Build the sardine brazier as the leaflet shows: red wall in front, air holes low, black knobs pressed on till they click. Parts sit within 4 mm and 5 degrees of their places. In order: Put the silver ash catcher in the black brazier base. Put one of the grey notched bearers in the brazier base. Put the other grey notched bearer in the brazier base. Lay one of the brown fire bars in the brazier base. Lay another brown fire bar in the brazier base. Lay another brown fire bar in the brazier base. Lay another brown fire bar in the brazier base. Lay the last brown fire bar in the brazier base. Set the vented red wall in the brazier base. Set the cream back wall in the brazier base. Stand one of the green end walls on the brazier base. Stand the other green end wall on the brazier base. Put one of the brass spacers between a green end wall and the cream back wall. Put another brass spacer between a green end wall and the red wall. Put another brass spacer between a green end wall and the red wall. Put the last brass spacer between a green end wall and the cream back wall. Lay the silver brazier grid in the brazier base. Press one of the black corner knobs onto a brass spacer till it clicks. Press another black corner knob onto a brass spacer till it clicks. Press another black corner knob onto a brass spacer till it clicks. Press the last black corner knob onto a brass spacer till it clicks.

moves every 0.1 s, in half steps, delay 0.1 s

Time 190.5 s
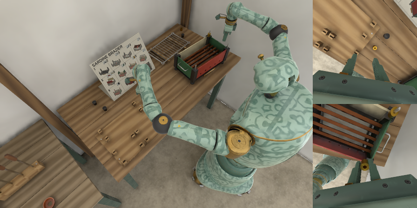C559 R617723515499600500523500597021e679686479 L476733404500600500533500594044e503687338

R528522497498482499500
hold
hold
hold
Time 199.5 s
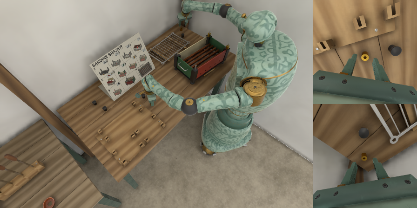C559 R549761611493597525404500472044e621705572 L484773417501600500472500596044e538707371

L501526498
L500508500
hold
hold
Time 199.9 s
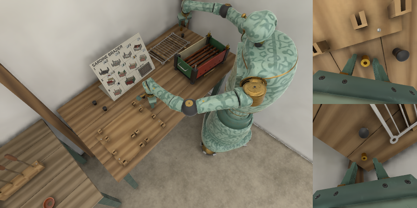C559 R549761611493597525404500472044e621705572 L484778417500600500472500596044e538711372

L500498500500500500460
L500498500500500500460
L500498500500500500465
hold
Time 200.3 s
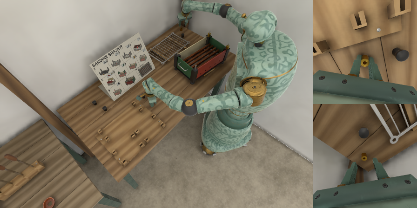C559 R549761611493597525404500472044e621705572 L484778417500600500472500596020e538711372

L503494500
L513476506500498500500
L525454513500496500500e495470481
L548436529500492500500e496458476
L571428543501488498500e497454479
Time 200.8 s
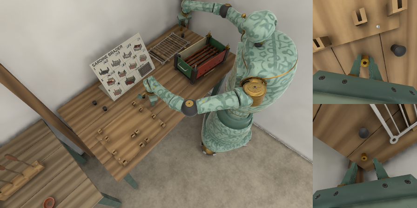C559 R549761611493597525404500472044e621706572 L486773418499600500470500596020e538708370

L586426553501488498500
L592430555500486497500
L595434555500486497500
L595434558500486497500
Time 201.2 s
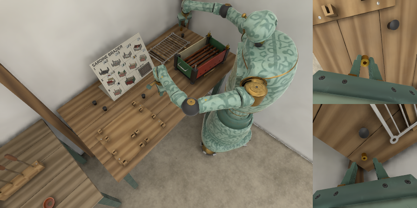C559 R549761611493597525404500472044e621705572 L502759429499600500462499593020e537699367

L597434559498486499500
L597434559498486499500
L595436558501486498500
L595438558501486498500
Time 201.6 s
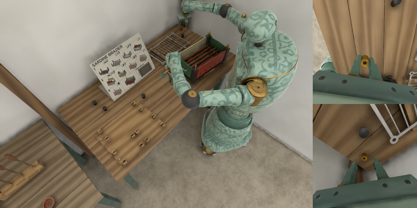C559 R549761611493597525404500472044e621705572 L521746441499600500453500588020e537688372

L597438559500486500500
L598440560498488499500
L598444560500488497500
L595452558501486498500
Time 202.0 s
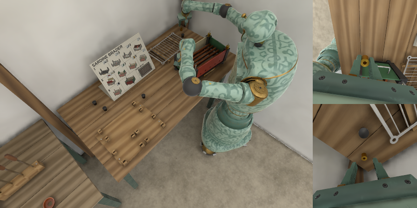C559 R549761611493597525404500472044e621705572 L540733453499600500445500584020e538675382

L580468548501488498500
L559486536500492500500
L533498520
hold
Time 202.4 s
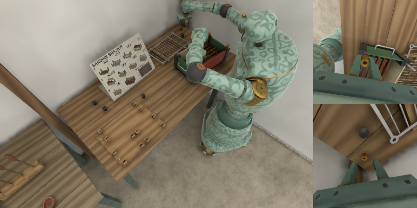C559 R549761611493597525404500472044e621705572 L556726464500600500439500579020e542666394

hold
hold
hold
L504502498
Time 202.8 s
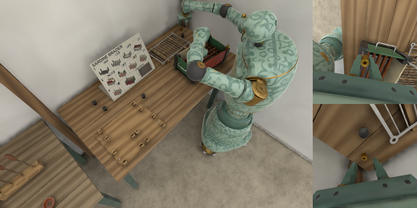C559 R549761611493597525404500472044e621705572 L557727464500600500438500579020e542666395

L507506495501500498500
L508508494
L505508494
L503508497
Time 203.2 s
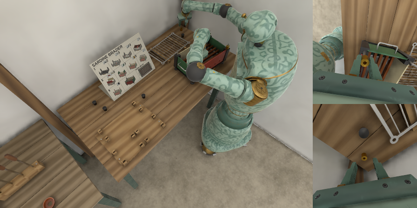C559 R549761611493597525404500472044e621705572 L558728464501600501438500579020e542667394

L501510498
L501510498
L501512498
L501508498
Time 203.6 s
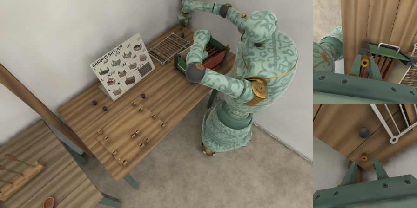C559 R549761611493597525404500472044e621705572 L558730463501600501438500579020e542668394

L500504500
L500500500
hold
hold
L501516498
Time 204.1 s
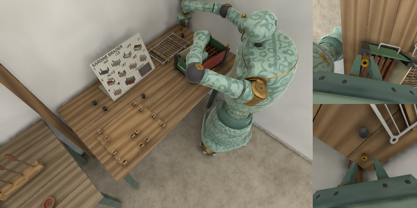C559 R549761611493597525404500472044e621705572 L558731464501600501438500579020e541669394

L501532498
L501538498
L501532498
L501526498
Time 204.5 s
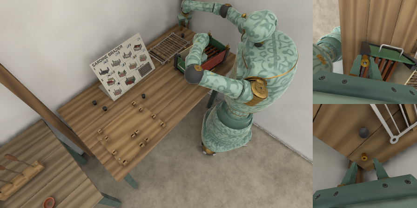C559 R549761611493597525404500472044e621705572 L558737464501600501438500579020e540673395

L501518498
hold
L501502498
hold
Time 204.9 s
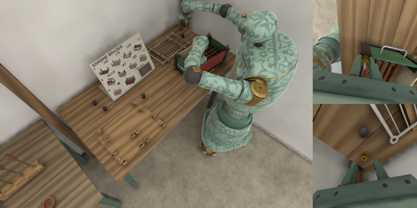C559 R549761611493597525404500472044e621705572 L558740464501600501438500579020e540675395

hold
L501500498
L501500498500500500513
hold
L501498498
hold
